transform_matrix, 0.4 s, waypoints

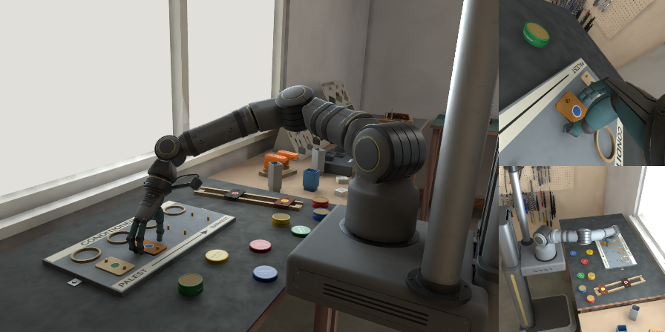R 523 146 26, 0 0 -100, -5 100 0, 55, tips 13 5 105, 18 73 105, 3 74 105. Base. Camera -66 758 453, 46 -84 -28, -87 -49 2
matrix: -0.999 -0.050 -0.002 0.523 -0.050 0.999 0.000 0.146 0.002 0.000 -1.000 0.026; gripper: 0.055; thumb: 0.013 0.005 0.105; index: 0.018 0.073 0.105; middle: 0.003 0.074 0.105
base: 0.000 0.000 0.000

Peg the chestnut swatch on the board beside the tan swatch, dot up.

matrix: -1.000 -0.019 -0.002 0.521 -0.019 1.000 -0.001 0.137 0.002 -0.001 -1.000 0.047; gripper: 0.056; index: 0.018 0.074 0.105; middle: 0.003 0.074 0.106
